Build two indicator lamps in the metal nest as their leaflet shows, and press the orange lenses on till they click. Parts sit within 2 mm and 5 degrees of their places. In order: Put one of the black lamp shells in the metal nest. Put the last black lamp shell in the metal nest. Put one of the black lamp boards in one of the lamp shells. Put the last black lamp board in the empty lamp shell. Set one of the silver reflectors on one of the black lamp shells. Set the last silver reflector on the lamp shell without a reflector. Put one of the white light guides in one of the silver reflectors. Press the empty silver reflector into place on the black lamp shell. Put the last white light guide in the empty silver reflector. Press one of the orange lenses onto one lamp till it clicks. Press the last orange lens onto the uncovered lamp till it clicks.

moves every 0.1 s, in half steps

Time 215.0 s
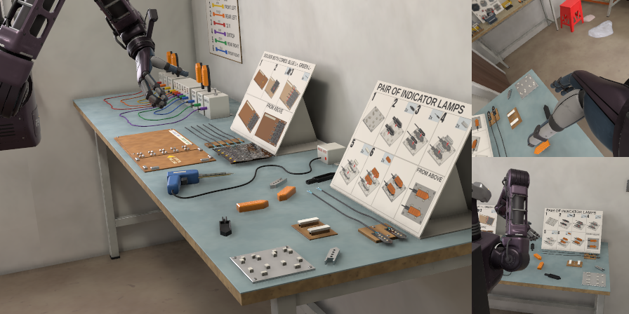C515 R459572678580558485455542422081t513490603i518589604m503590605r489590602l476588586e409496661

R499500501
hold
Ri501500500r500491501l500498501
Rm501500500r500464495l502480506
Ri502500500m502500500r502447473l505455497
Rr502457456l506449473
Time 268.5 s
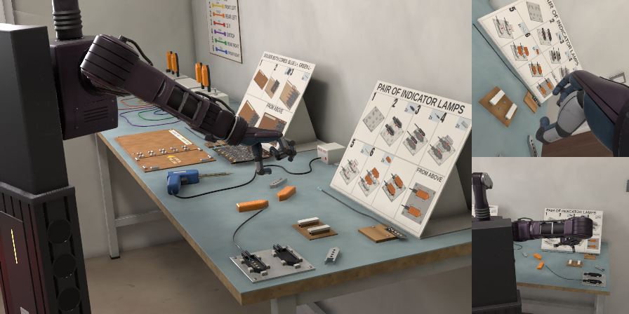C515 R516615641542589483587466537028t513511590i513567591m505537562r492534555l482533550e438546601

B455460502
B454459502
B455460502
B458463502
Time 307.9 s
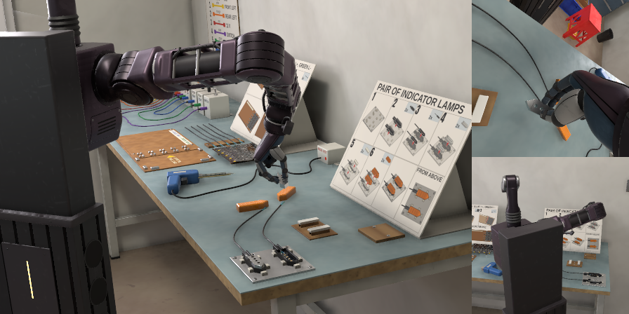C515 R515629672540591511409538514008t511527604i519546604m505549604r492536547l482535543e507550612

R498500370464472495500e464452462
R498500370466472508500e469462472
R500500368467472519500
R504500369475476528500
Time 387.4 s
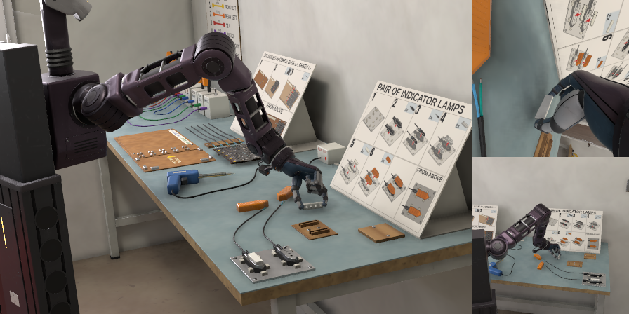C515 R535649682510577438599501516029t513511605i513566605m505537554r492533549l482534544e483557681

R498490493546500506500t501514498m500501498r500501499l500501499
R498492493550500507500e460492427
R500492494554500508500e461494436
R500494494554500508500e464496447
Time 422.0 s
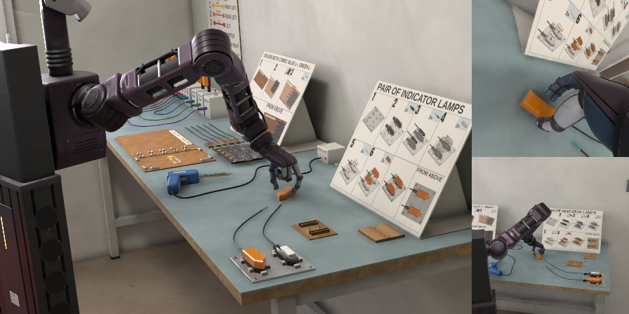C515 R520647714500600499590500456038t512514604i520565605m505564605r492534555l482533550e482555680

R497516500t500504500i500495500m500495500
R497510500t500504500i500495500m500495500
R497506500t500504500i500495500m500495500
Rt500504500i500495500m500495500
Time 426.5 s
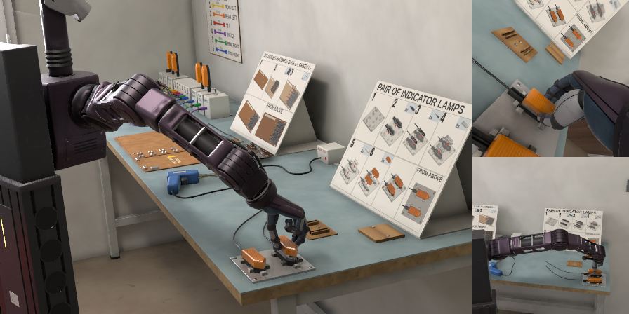C515 R515644610501600500594499535021t513521604i520554605m506554605r491536547l482535543e445570633

R500508503
R500508503
R500506503
R499506501
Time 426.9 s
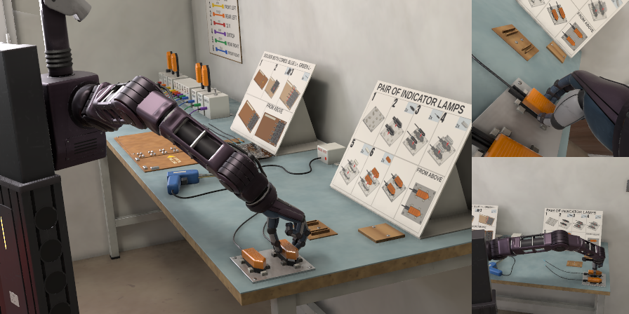C515 R516645610501600500594499535021t513521604i520554605m506554605r491536547l482535543e446571633

hold
R499500504
hold
hold
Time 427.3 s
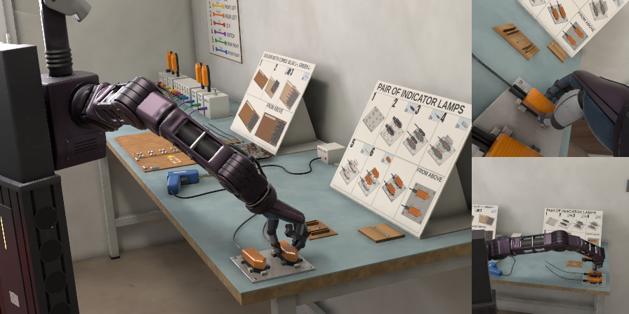C515 R515646610501600500594499535021t513521604i520554605m506554605r491536547l482535543e446571633

hold
R500502503t502527490i499488496m499487495
R500506503t503533486i498485494m499484493
R500510503t503534485i498484494m499483492
R500514503
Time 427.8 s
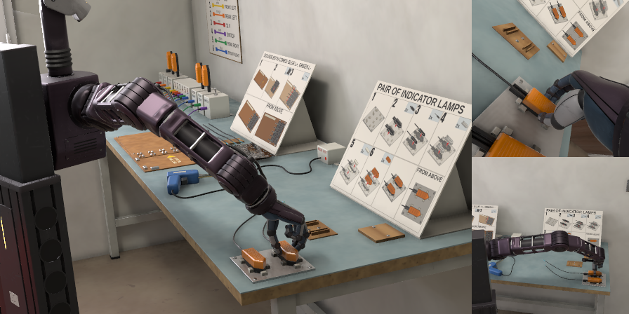C515 R515647610502600500594499534020t512522604i520554605m506554605r491536547l482535543e446572633

R500518503
R500520503
R500524503
R502526504
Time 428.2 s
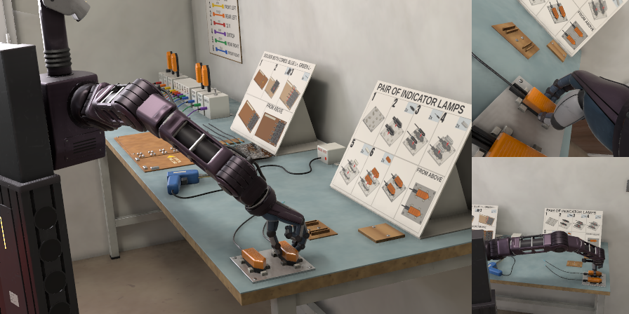C515 R515647610502600500594498534020t512522604i521554605m507554605r491536547l482535543e447573633

hold
R499524504
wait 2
R499522504
R499518504
R499512504
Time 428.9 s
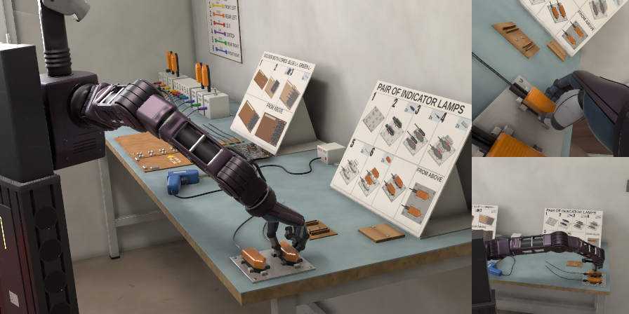C515 R516647610502600500594498534020t512522604i521554605m506554604r491536547l482535543e447573633

R499508504
R499504504
R499500504
R499500504
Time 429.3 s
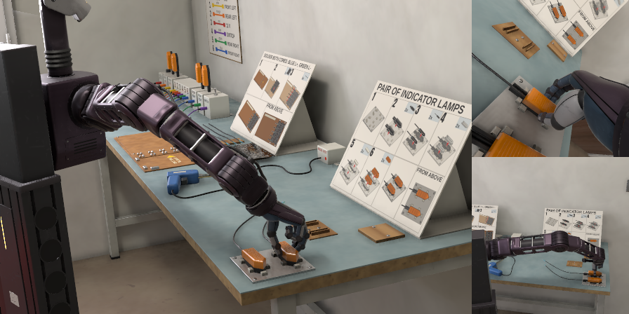C515 R516647610502600500594499534020t512521604i521554605m507554605r491536547l482535543e446572633

R499500504
hold
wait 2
Re510500504
Re520494510
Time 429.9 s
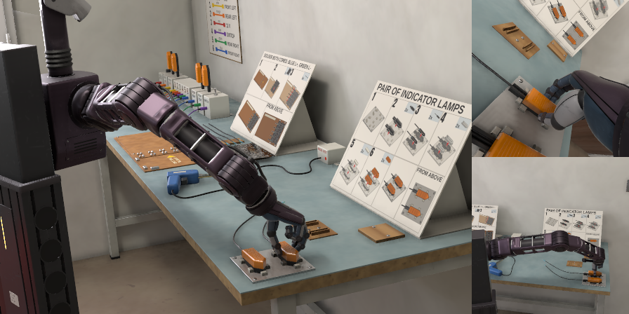C515 R516647610502600500594499534020t512521604i521554605m507554605r491536547l482535543e446571633

Re526490516
Re526492516
Re526494516
Re526496516
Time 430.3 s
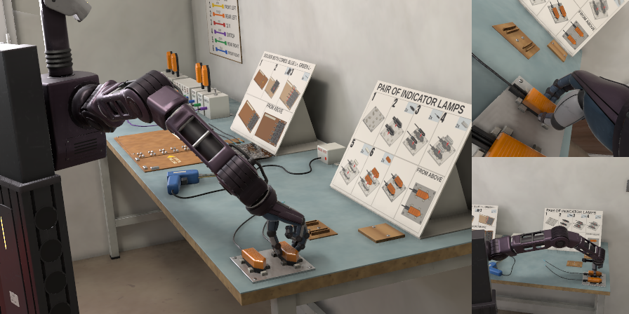C515 R516647610501600500594499534020t512521604i521554605m507554605r491536547l482535543e451568637

Re526498516
Re528498517
Rt505534485i496484494e528500517
Re527502518
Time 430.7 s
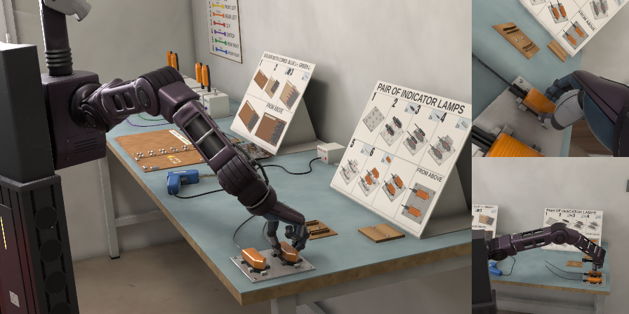C515 R516647610501600500594499534020t512521604i521554605m507554605r491536547l482535543e457567640

Re527504518
Re528506520
Re527508518
Re527510518
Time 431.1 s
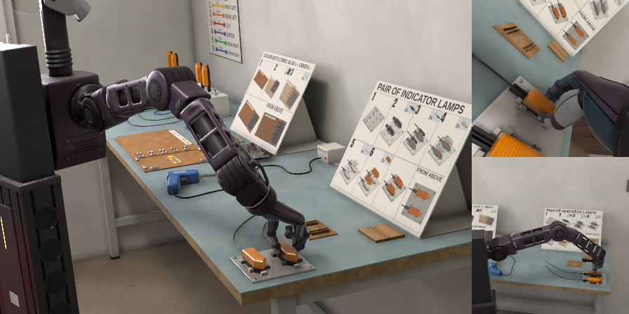C515 R515647610501600500594499535020t512521604i519554605m506554605r491536547l482535543e462567644

Re527512518
Re525514517
Re522514517
Re522516517
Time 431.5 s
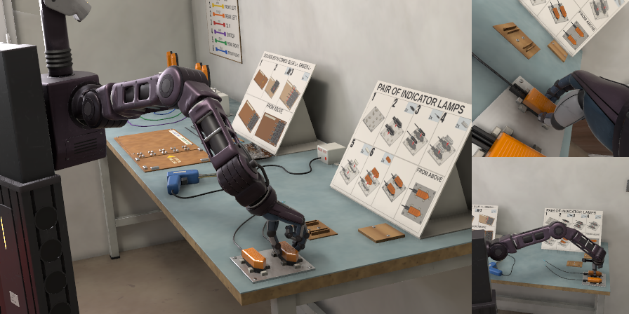C515 R516647610501600500594499535020t512521604i519554605m506554605r491536547l482535543e467568649

Re524518518
Rt502522493i499490497m499489496
R499498501t500504499i500498499m500498499
Rt500498500i500502500m500502500
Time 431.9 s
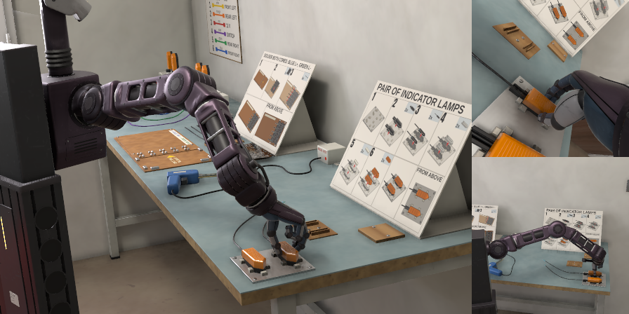C515 R516647610501600500594499535021t512521604i519554605m506554605r491536547l482535543e470570651

R500498503t500497500i500504500m500504500
R500490503t500493500i500508500m500508500r500499501l500500501
R499472504t501482499i500519500m500519500r500499504l500500502e506492508
R496452504t501486500i500515500m499516500r500499503l501498504
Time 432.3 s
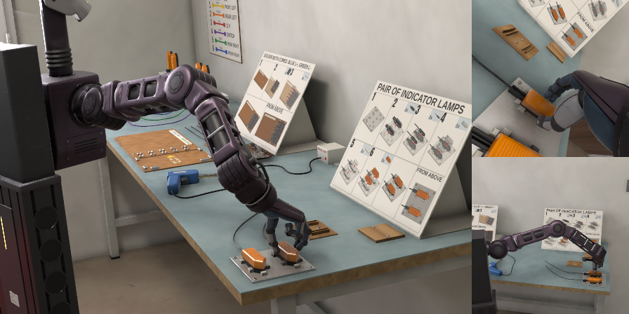C515 R516644610501600500594499535040t512512604i520564605m507565605r491535549l481535544e471568652

R495434506497500497500t500492500m499510500r500499506l500499503
R492418509492500491500t500499500l501498503
R484408518480500480500r500500504l501499502
R476412524473500470500l501499502e484406550
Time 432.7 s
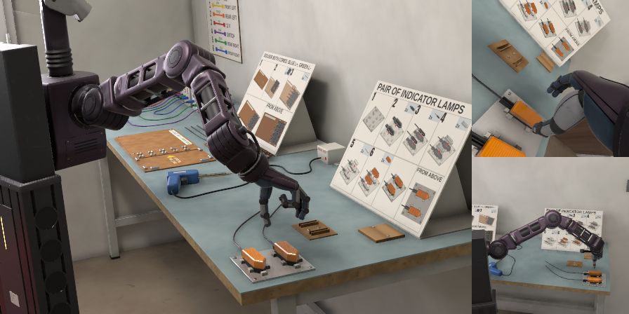C515 R514628611509599493594494535057t513504604i520573605m506574605r491534554l482533548e470554659

R472428529470500468500e477416547
R470452527473500470500l500500501e474436533
R470470527477500474500l500500501e474452523
R470480527482500481500
